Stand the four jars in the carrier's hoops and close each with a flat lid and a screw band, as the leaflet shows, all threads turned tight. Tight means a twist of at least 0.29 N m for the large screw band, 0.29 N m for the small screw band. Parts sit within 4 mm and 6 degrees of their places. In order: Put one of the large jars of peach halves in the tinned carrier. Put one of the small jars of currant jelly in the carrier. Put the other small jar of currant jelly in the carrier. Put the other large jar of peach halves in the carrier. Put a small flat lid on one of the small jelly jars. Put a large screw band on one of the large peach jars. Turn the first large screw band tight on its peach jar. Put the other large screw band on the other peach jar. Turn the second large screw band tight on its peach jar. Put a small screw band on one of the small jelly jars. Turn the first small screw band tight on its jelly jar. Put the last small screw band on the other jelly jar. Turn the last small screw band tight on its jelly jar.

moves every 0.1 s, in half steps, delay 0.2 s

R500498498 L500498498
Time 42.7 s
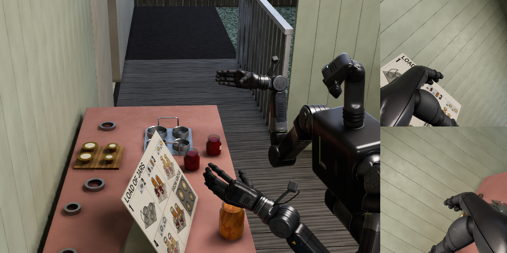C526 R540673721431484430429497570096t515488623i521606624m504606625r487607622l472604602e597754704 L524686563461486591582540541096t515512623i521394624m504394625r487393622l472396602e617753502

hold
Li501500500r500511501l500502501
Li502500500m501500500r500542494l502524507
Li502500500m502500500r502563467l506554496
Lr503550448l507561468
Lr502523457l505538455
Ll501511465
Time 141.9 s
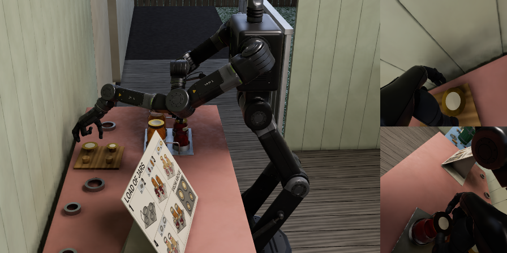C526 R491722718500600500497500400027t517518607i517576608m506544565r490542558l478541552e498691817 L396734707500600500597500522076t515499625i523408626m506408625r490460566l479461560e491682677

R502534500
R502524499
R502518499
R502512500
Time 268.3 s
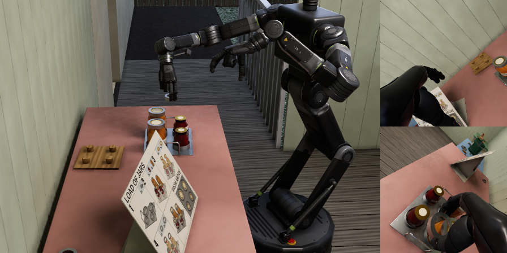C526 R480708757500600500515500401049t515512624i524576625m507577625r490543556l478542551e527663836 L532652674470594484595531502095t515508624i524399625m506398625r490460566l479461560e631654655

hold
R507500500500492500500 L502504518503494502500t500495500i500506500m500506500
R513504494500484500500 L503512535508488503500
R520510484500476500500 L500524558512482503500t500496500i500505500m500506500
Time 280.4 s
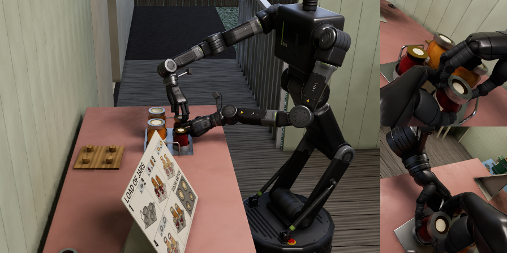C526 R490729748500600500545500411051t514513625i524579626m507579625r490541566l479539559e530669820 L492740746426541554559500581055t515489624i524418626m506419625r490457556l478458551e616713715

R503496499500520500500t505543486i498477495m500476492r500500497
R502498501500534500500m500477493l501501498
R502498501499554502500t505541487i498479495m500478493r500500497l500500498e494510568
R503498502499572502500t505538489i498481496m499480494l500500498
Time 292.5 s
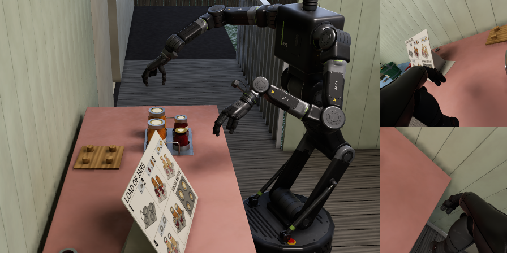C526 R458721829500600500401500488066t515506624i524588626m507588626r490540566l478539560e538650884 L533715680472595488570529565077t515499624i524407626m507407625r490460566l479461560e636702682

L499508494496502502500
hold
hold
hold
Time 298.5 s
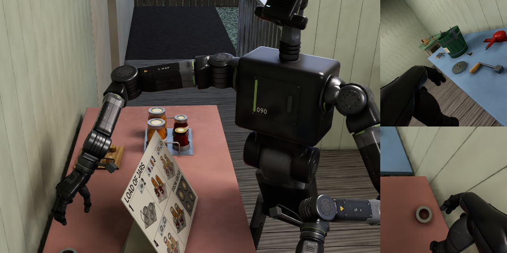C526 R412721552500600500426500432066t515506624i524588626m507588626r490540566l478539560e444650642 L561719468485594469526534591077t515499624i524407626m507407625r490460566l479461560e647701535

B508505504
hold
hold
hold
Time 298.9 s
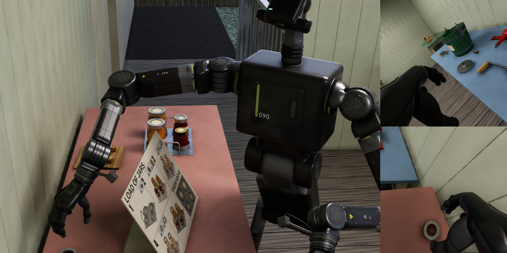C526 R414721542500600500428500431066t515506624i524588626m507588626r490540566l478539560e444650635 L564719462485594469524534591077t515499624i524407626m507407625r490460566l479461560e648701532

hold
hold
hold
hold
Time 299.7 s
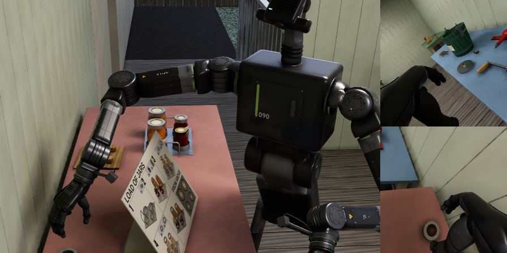C526 R413721543500600500428500431066t515506624i524588626m507588626r490540566l478539560e444650635 L564719462485594469524534591077t515499624i524407626m507407625r490460566l479461560e647701532

R462512509i500502500
R472528507500502500500
R486540506
R497550503
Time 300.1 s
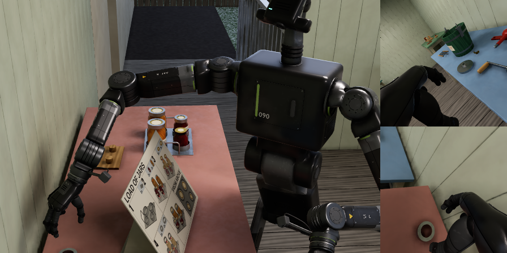C526 R408722544500600500427500432071t514504624i524590626m507590626r490540566l478539560e444651634 L564719462486594469524534591077t515499624i524407626m507407625r490460566l479461560e647701532

R503554500
R501554501
R501554501
R501552501
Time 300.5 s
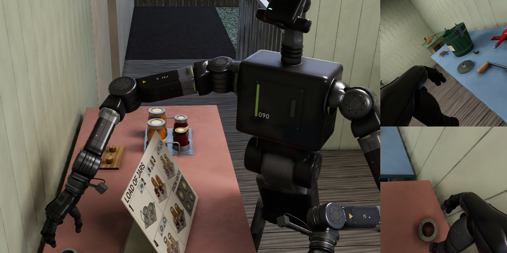C526 R406733544500600500427500432071t514503624i524590626m507590626r490540566l478539560e445655632 L564719462485594469524534591077t515499624i524407626m507407625r490460566l479461560e647701532

R503546500e508518483
R501538501
R501526501
R503518503
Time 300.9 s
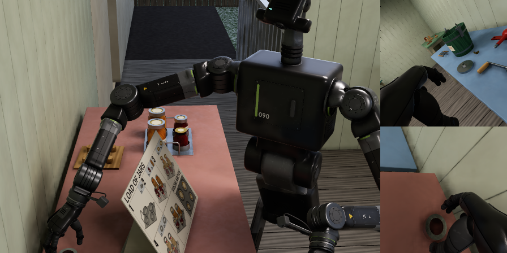C526 R406744544500600500427500432071t514503624i524590626m507590626r490540566l478539560e447661628 L564719462486594469524534591077t515499624i524407626m507407625r490460566l479461560e647701532

hold
R503500500
hold
hold
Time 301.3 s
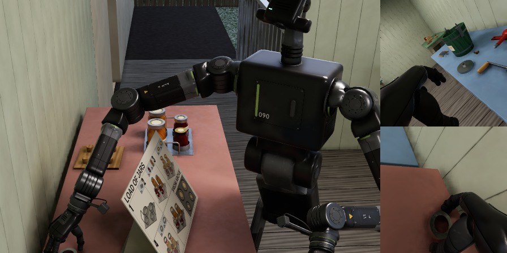C526 R406748544500600500427500432071t514503624i524590626m507590626r490540566l478539560e448663627 L564719462486594469524534591077t515499624i524407626m507407625r490460566l479461560e647701532

hold
Rt501506500i500496500m500494500
Rt501512500i500490500m500489500
Rt500513500i500490500m500488500
Rt500512500i500489500m500489500
Rt500499500i500501499m499499499
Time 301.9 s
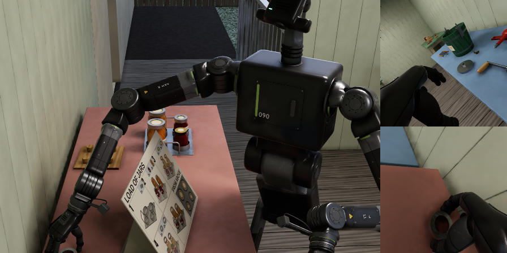C526 R406749544500600500427500432056t515511624i524583626m507582626r490540566l478539560e448663627 L564719462486594469524534591077t515499624i524407626m507407625r490460566l479461560e647701532

Rt501515498i499495499m499492497r500500499l501500499
Rt502532493i499488498m499485495r500500497l501500497
Rt504542487i498480497m500480494
R501490501t503540488m500479494r500500497l501500497
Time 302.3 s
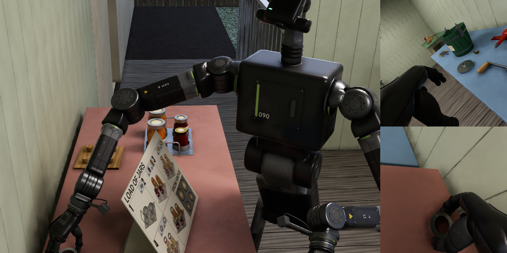C526 R406748544500600500427500432051t515514624i523580625m506580625r490540565l479539559e448663627 L564719462486594469524534591077t515499624i524407626m507407625r490460566l479461560e647701532

R501480501t503542486i498478495m500476493r500500497l501500498
R501464501l500500498
R501450501r500500497l500500498
R501430501t503541487i498480496m499478493l500500498
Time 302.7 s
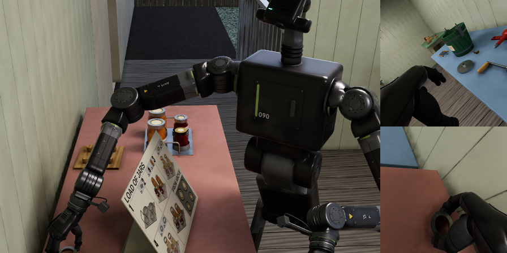C526 R406746544500600500427500432048t516515624i524579625m507579625r490540561l479539555e447662627 L564719462486594469524534591077t515499624i524407626m507407625r490460566l479461560e647701532

R503412500t503539488i498481497m499479494r500501497l500501498
R506400503t503537489i498482497m499480494l500501498e489452527
R513396504t502535490i499483497m500481495
R524402506t502533491i499484497r500501499l500501499
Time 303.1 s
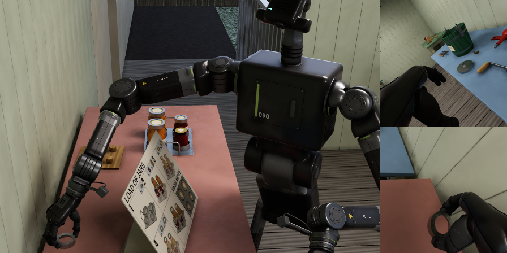C526 R406731544500600500427500432049t515515624i524579625m506579625r490540558l479540553e445656632 L564719462486594469524534591077t515499624i524407626m507407625r490460566l479461560e647701532

R536416508m500482495l500501499
R537434509t502532492i498485498
R531452507t502531492r499501499l500501499
R520474505
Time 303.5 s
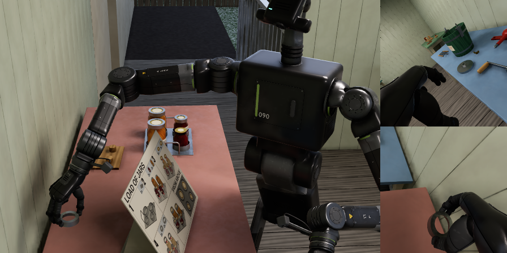C526 R412712546500600500427500432049t515515624i524579625m507579625r490541557l478541551e444647639 L564719462486594469524534591077t515499624i524407626m507407625r490460566l479461560e647701532

R510488501
R504494501t502533491i498484497r500501499
Rt503534491i498483497m499481495
hold
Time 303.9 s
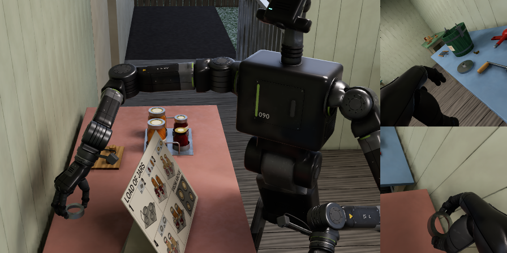C526 R414708546500600500427500432049t515515624i524579625m507579625r490542556l478542551e444646641 L564719462486594469524534591077t515499624i524407626m507407625r490460566l479461560e647701532

Rt503535491
B497498498
B492494495
B487490491
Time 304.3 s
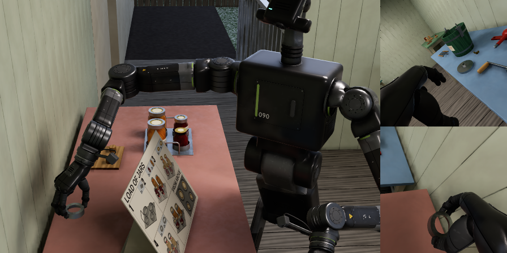C526 R414708546500600500427500432049t515515624i524579625m506579625r490543556l478542551e444646641 L564719462485594469524534591077t515499624i524407626m507407625r490460566l479461560e647701532

B482487487
B476483484
B471479481
B467476477
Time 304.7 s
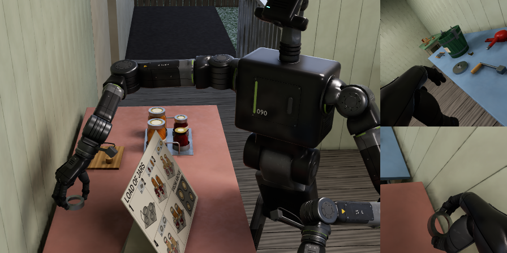C526 R412708560500600500424500434049t515515624i524579625m506579625r490543556l478542551e444646651 L559719471484594470527534590077t515499624i524407626m507407625r490460566l479461560e645701537

B462473474
B458471472
B453468469
B450466466
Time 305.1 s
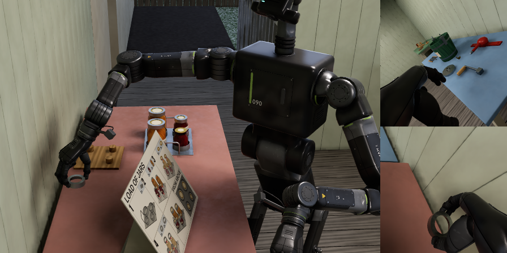C526 R408708590500600500420500440049t515515624i524579625m506579625r490543556l478542551e446646677 L548719491482594471533534588077t515499624i524407626m507407625r490460566l479461560e639701550

B448464465
B446462463
B444461462
B442460461
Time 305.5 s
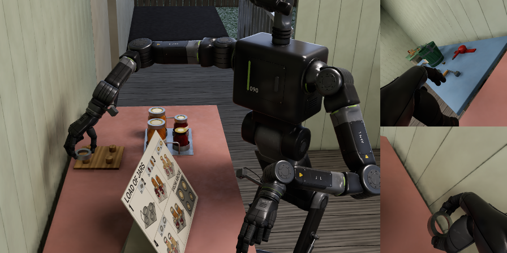C526 R406708635500600500414500449049t515515624i524579625m506579625r490543556l478542551e453646716 L535719522479594473542534584077t515499624i524407626m507407625r490460566l479461560e632701570

B441460461
B440459460
B440459460
B442460461
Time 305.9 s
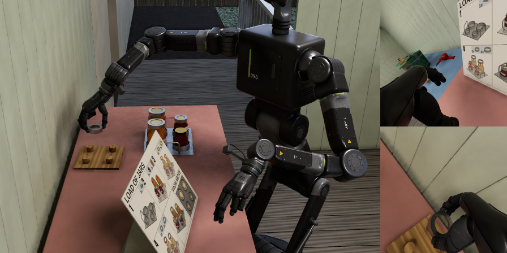C526 R409709686500600500409500459049t515515624i524579625m506579625r490543556l478542551e465646760 L524719558476594475552534578077t515499624i524407626m507407625r490460566l479461560e626701594

B443461461
B444462462
B446463464
B450465466
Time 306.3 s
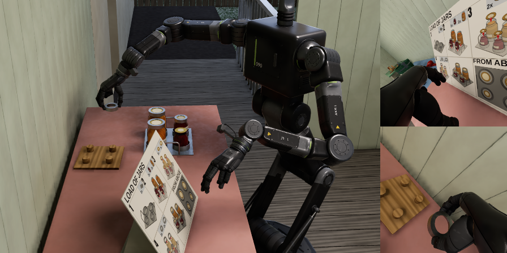C526 R419709737500600500404500471049t515515624i524579625m506579625r490543556l478542551e484646803 L517719596474594478561534572077t515499624i524407626m507407625r490460566l479461560e623701619

B453467468
B457470471
B460473473
R501498496 B465476476
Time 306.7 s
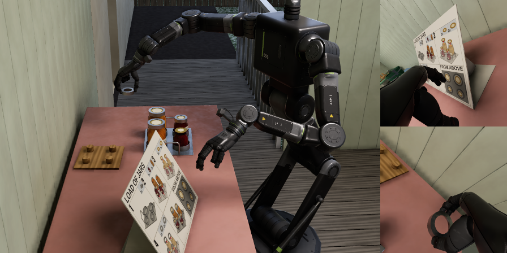C526 R432708778500600500402500481049t515515624i524579625m506579625r490543556l478542551e504646839 L515719628471594481568534565077t515499624i524407626m507407625r490460566l479461560e623701641

B470478479
B475482483
B480486487
B485489490
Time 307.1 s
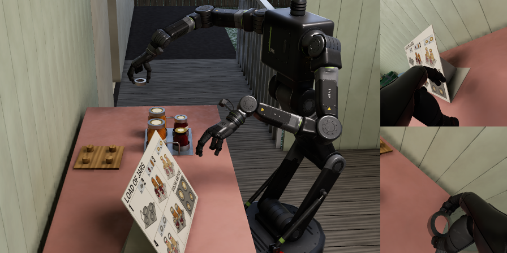C526 R444708808500600500401500488049t515515624i524579625m506579625r490543556l478542551e523646867 L516719652470594483573534560077t515499624i524407626m507407625r490460566l479461560e624701659

B491493494
hold
hold
Rt502535490
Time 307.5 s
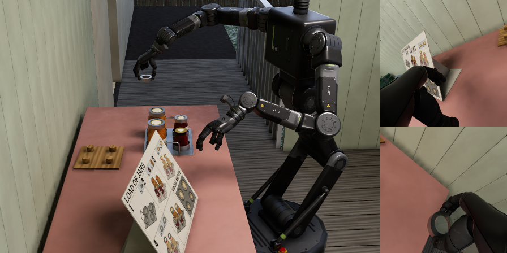C526 R448708816500600500400500490049t515515624i524579625m506579625r490543556l478542551e528646873 L517719659470594484574534558077t515499624i524407626m507407625r490460566l479461560e625701663

hold
hold
hold
hold
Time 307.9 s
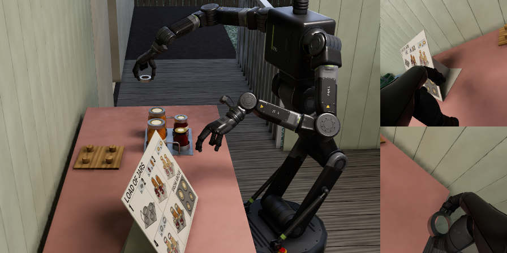C526 R447709815500600500401500490049t515515624i524579625m506579625r490543556l478542551e528646873 L516720658470594484574534558077t515499624i524407626m507407625r490460566l479461560e625701663

hold
hold
hold
hold
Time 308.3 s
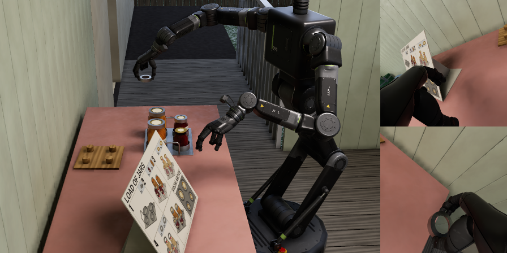C526 R448709816500600500400500490049t515515624i524579625m506579625r490543556l478542551e528646873 L516719658470594484574534558077t515499624i524407626m507407625r490460566l479461560e625701663

hold
Re502520500
Re506538501
Re508544501
Re508540499
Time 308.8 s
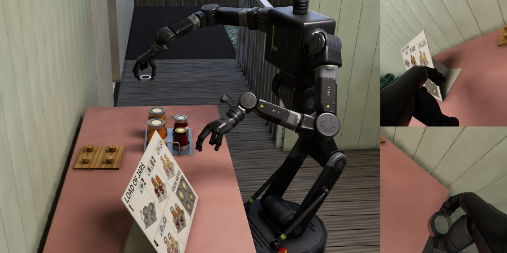C526 R448708815500600500400500490049t515515624i524579625m506579625r490543556l478542551e528647873 L516719658470594484574534558077t515499624i524407626m507407625r490460566l479461560e625701663

Re508544497
Re507540495
Re507542493
Re507546489
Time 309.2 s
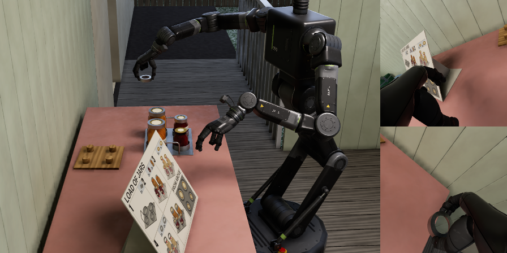C526 R448708815500600500401500490049t515515624i524579625m506579625r490543556l478542551e530656873 L516719658470594484574534558077t515499624i524407626m507407625r490460566l479461560e625701663

Ri498482496e507546487
Re508550483
Re508550479
Re508552475
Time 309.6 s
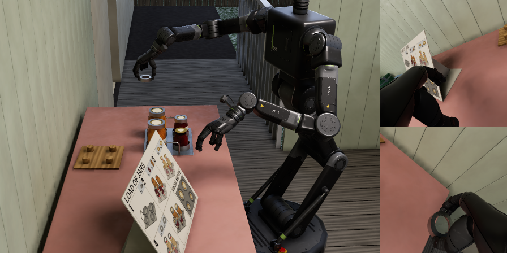C526 R448708815500600500400500490049t515515624i524579625m506579625r490543556l478542551e531665871 L516719658470594484574534558077t515499624i524407626m507407625r490460566l479461560e625701663

Re509552471
R502498498e509554467
Re507552461
Re508552457
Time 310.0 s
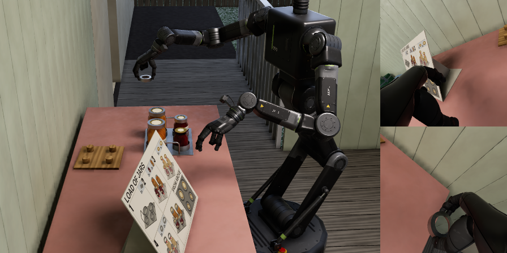C526 R448708816500600500400500490049t515515624i523578625m506579625r490543556l478542551e533676866 L516719658470594484574534558077t515499624i524407626m507407625r490460566l479461560e625701663

Re508550453
Re505536464
hold
hold
